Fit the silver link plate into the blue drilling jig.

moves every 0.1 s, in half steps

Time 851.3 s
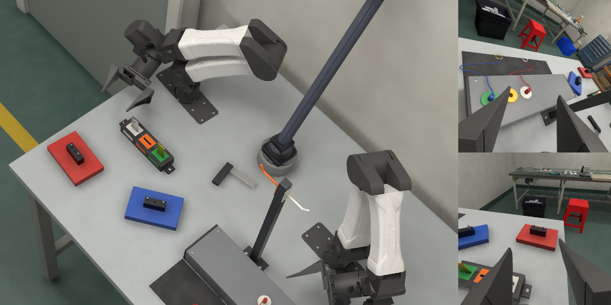C558 R487894523445528422417477550075 L588894397408538499479452585075

hold
R500500500501498502500
R502500499504494505500
R503498497510486510500
R508496494518478519500
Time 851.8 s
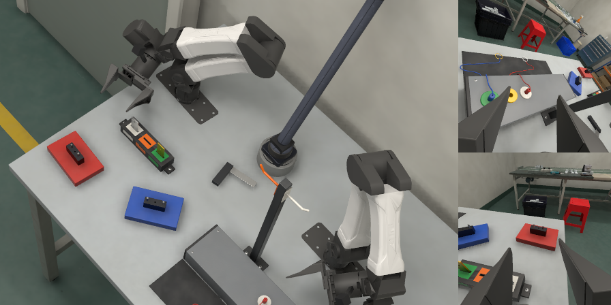C558 R486895523446530422416477549075 L588894397408538499479452585075

R512494490521468526500
R520496486526462533500
R523496487528458534500
R526496484530456537500
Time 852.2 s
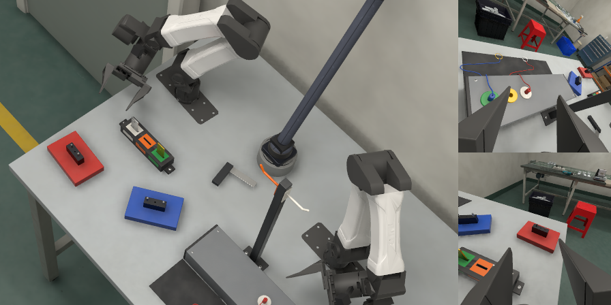C558 R486894523453533418414463534075 L588894397408538499479452585075

R529498485530456535500
R530504483530456535500
R528508487534458532500
R527510489534458532500
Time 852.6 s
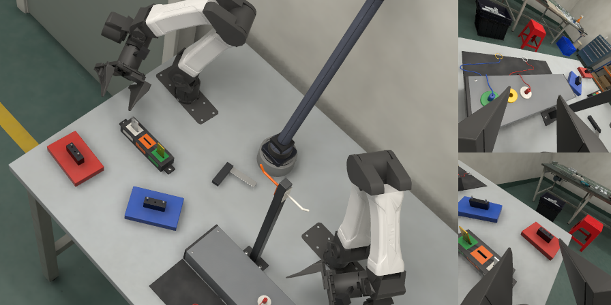C558 R488893521464537415417446511075 L588894397408538499479452585075

R524510491535458531500
R523512494535458531500
R523514494535458531500
R525516496535460531500
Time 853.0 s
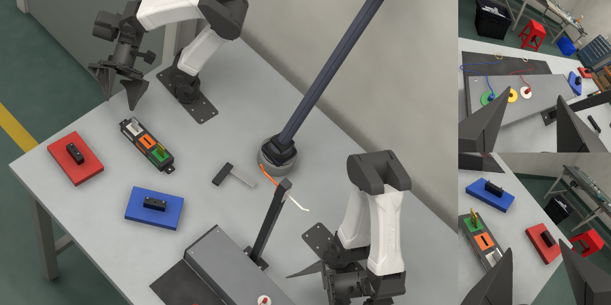C558 R490892519474546415426434487075 L588894397408538499479452585075

R523516497534460529500
R520516499534460529500
R517516499535460528500
R517516499537460529500
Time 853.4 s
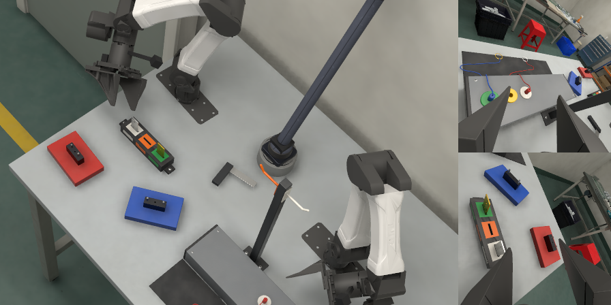C558 R491893518481553417439428467075 L588894397408538499479452585075

R517516499537460529500
R516516500537462529500
R514516501535462531500
R513518503535462531500
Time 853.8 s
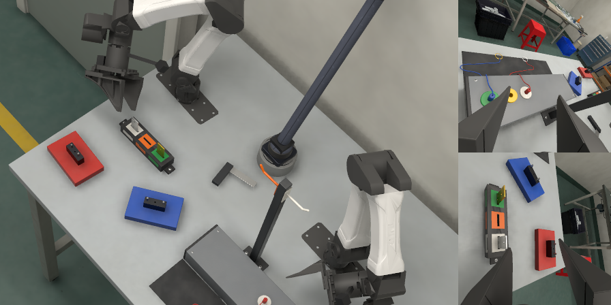C558 R494894516489564424460427444075 L588894397408538499479452585075

R511518504535462531500
R509518505537462529500
R508516507537462529500
R508516507537462529500
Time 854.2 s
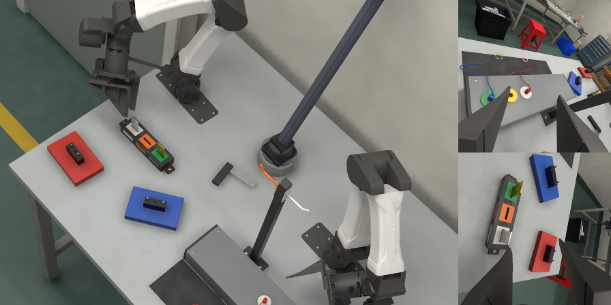C558 R495895515492573432483432428075 L588894397408538499479452585075

R508518509535464531500
R508518509535464531500
R505518509536464532500
R503516507536464532500
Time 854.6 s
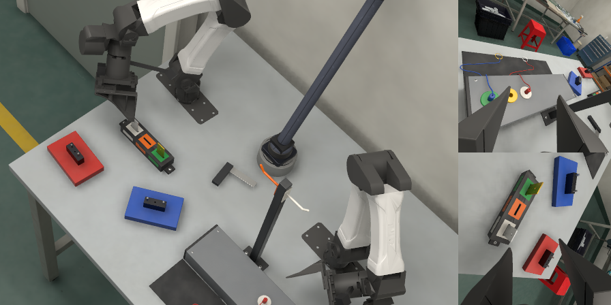C558 R497897515493581442506442418075 L588894397408538499479452585075

R502516509536464532500
R498514510536464532493
R496514511535464534500
R496514511535464534491
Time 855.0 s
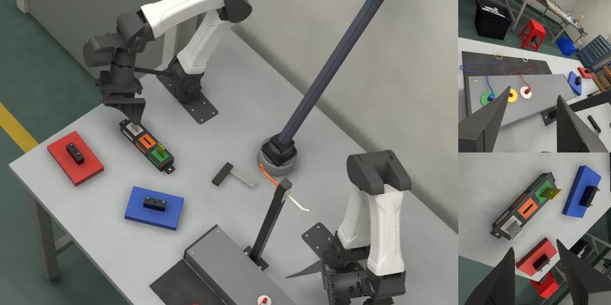C558 R499898514491588453529458414068 L588894397408538499479452585075

R493514511535464534500
R492514509535464536493
R489512509535464536500
R486510509532466536493
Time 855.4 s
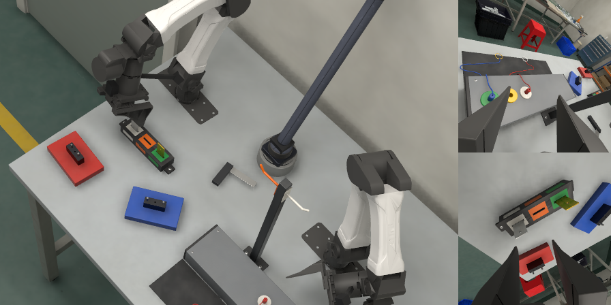C558 R500900514487593465551476417055 L588894397408538499479452585075

R485510510529470533500
R483508508524474530500
R485506507520480525500
R487506506515486519500
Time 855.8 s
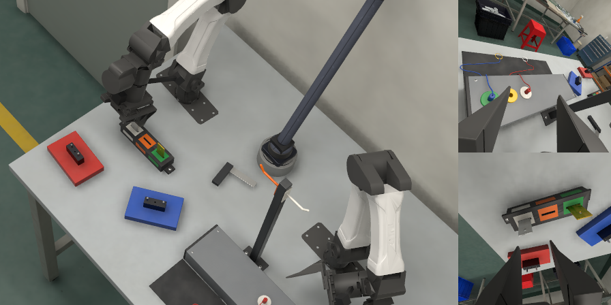C558 R500902514480594473564492424048 L588894397408538499479452585075

R488504504511492514500
R489502506
hold
R493500503
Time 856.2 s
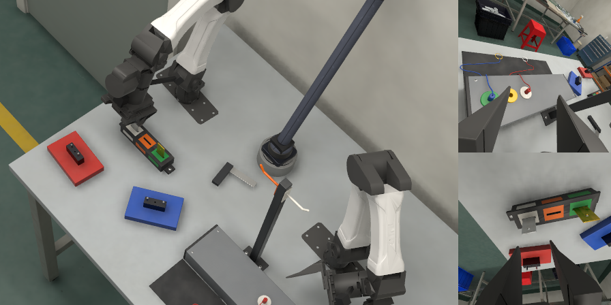C558 R499902515476594477567499426048 L588894397408538499479452585075

hold
R497504503501498502500
R497510505
R499522508502498496500
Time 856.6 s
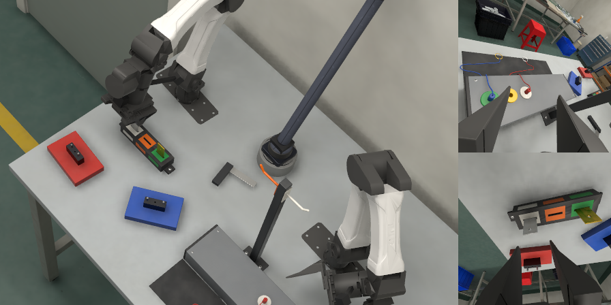C558 R499903515476594478567499426048 L588894397408538499479452585075

R499538508502498493494
R501550507
R501558504498496494494
R499556498
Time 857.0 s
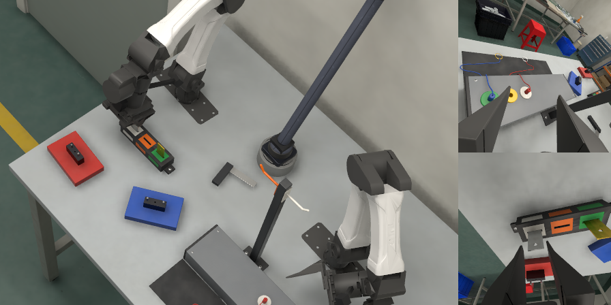C558 R500910518480596481566499425037 L588894397408538499479452585075

R495552494496496501496
R493540488
R491530486
R490518488
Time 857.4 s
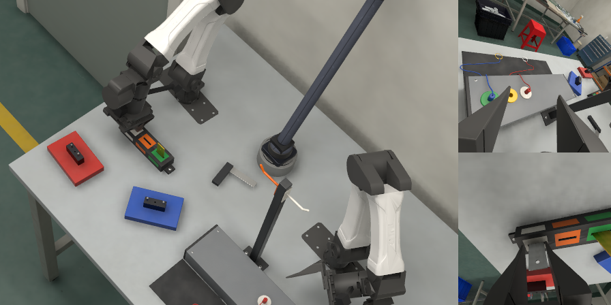C558 R500916518481596480567498426033 L588894397408538499479452585075

hold
hold
R495502494497498503487
hold
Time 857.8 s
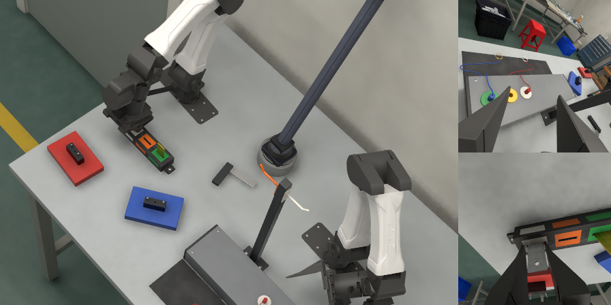C558 R500917517481596479567497426025 L588894397408538499479452585075

hold
R495502497498498501500
hold
R495502497498498501494
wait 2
R495494497500498503508
R495484497
R493470495500498500500
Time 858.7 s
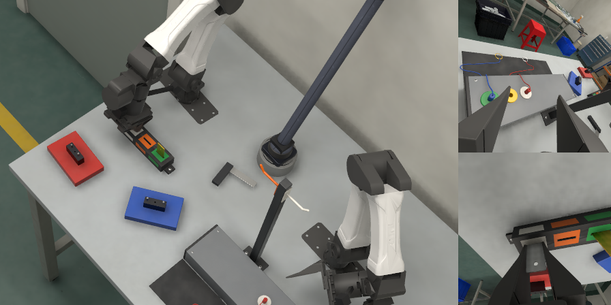C558 R500917517481596479567497426025 L588894397408538499479452585075

R493460495505498496500
R492462491511498488500
R491472486518496481500
R493484488524498473500
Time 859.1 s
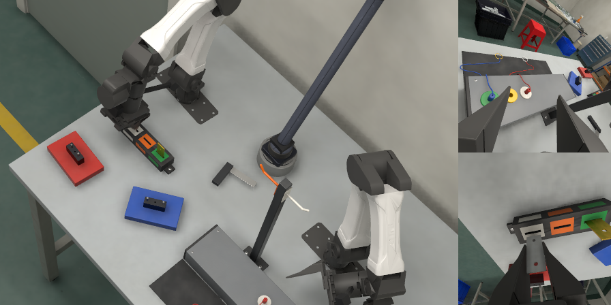C558 R498911515484597482567497426025 L588894397408538499479452585075

R502492496530498468500
R507496499531498465500
R513496503528498467500
R515496506524498473500
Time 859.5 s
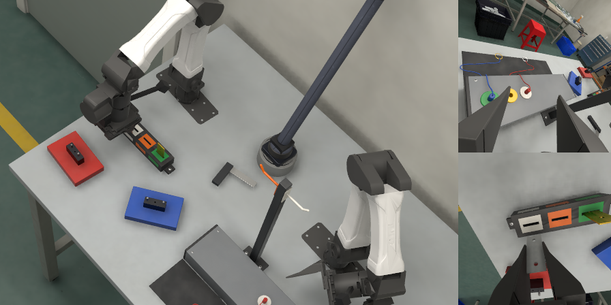C558 R496911513497600494567498426025 L588894397408538499479452585075

R515496506518498478500
hold
hold
hold
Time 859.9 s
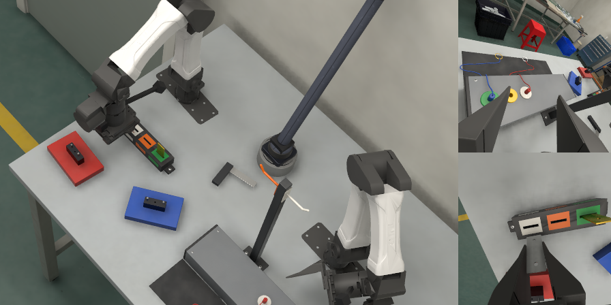C558 R497911513505600501567498426025 L588894397408538499479452585075

hold
R507512499502500496500
R505522496505502496500
R501528492
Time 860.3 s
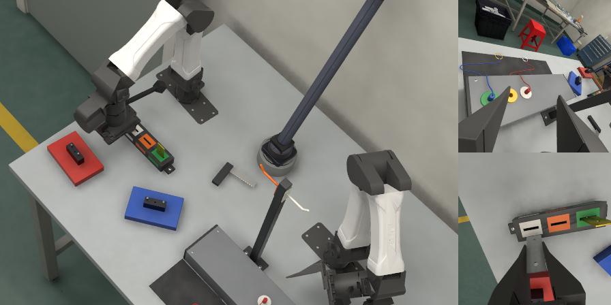C558 R498911514507600503567498426025 L588894397408538499479452585075

R494528487
R486524483
R483522483
R483524483497502503500
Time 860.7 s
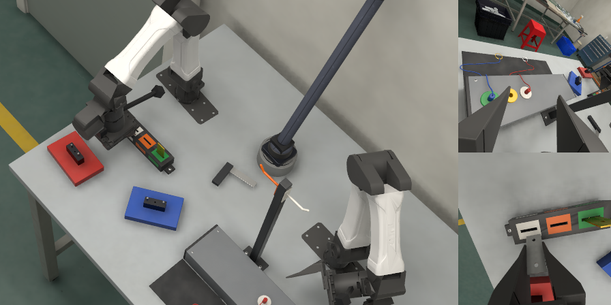C558 R497914513509599505567498426025 L588894397408538499479452585075

R483524483
R485524484
R487518484495502504500
R486506483496508501500
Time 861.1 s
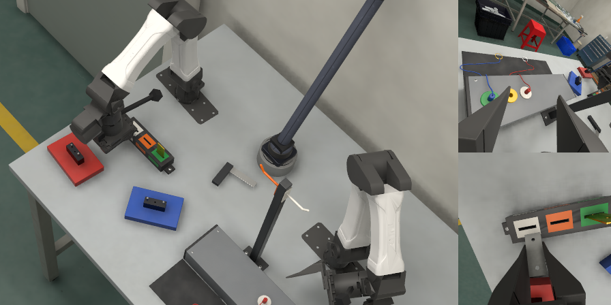C558 R496917512509599505567498426025 L588894397408538499479452585075

R485490479497518497508
R488470466501530492500
R498456456503540485500
R514450445508548478500
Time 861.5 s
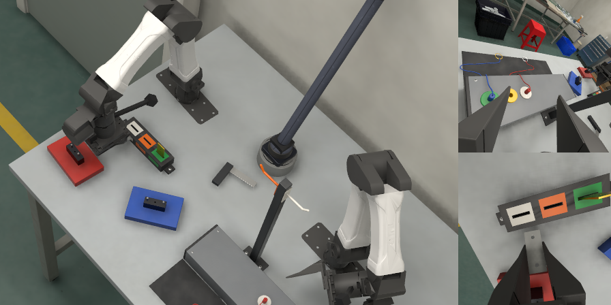C558 R492915507509600503560497420025 L588894397408538499479452585075

R531450439509554472500
R546454432512558470500
R558458425510560468500
R564464417510560468500
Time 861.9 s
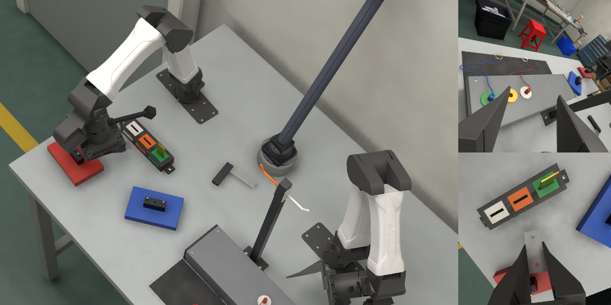C558 R494908496519598501541494409025 L588894397408538499479452585075

R565470412512560470500
R564478404512562470500
R562484401512562470500
R560492400512562470500
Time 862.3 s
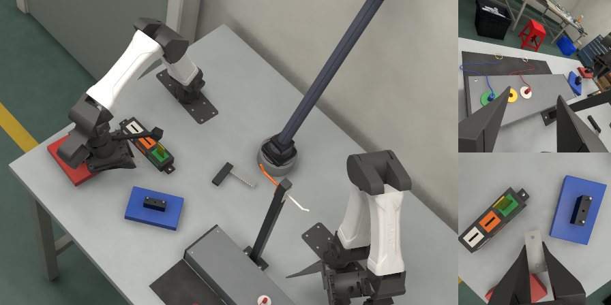C558 R502906483530595499517494402025 L588894397408538499479452585075

R556498401510562471500
R548504410510558474500
R537506421508552478500
R525506436505542483500
